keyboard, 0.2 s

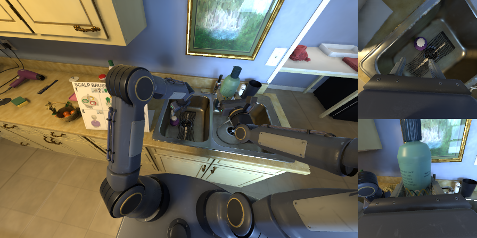R 215 363 429, -12 1 99, 99 0 12, 60. L -9 590 509, -18 95 26, 83 1 56, 62. Base. Head 10 53. Camera 1586, 0 80 60, 100 0 0

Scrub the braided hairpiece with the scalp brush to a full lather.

R> x10 L> a8 f41 w20
